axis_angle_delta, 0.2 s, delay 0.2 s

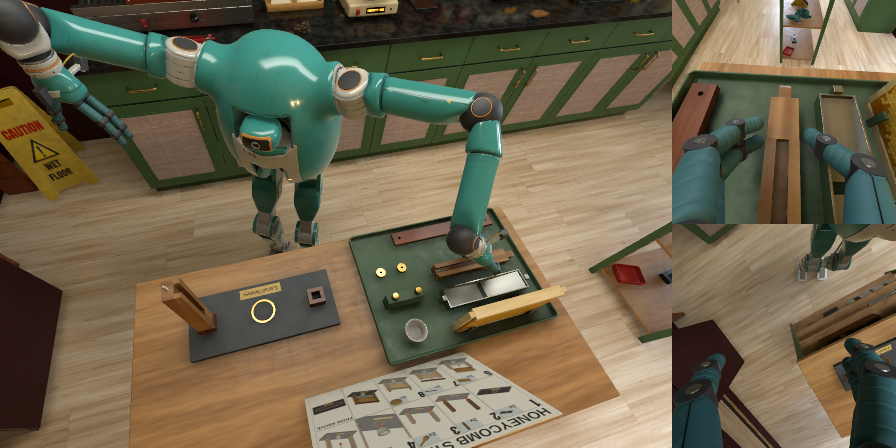R 343 -306 1207, 0 0 -100, 0 100 0, 126, tips 0 -75 146, 12 74 147, -12 74 147. L 290 709 918, -32 63 -71, 90 45 0, 43, tips 0 30 145, 12 -30 146, -12 -30 146. Base. Camera 794 301 1742, -53 -5 -85, -19 98 6

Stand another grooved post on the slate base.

right position: 0.0 0.0 0.0; index: 0.0 0.0 0.0; middle: 0.0 0.0 0.0
left position: 0.0 -0.1 -2.3; gripper: 4.8; thumb: 0.0 0.3 0.0; index: 0.0 -0.2 0.0; middle: 0.0 -0.2 0.0
base: 0.0 0.0 0.0
